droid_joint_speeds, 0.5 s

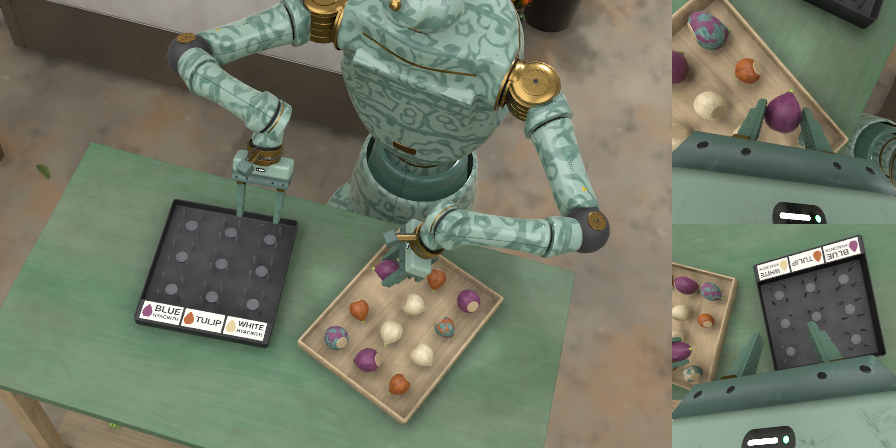R joints 108 41 -74 110 -140 107 18, 593 -152 179, 48 12 -87, 25 -97 0, 63. L joints 89 45 -68 112 -123 90 -31, 540 117 78, 18 -43 -88, -92 -38 0, 47. Torso joints 184. Base. Camera 1446 366 1739, -49 -20 -85, -43 90 3

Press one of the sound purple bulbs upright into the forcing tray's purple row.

[0.00, 0.00, 0.00, 0.00, 0.00, 0.00, 0.00, 0.43, 0.01, -0.02, 0.02, -0.01, 0.02, 0.01, 0.00, 0.64, 0.000, 0.000, 0.000, 0.000]
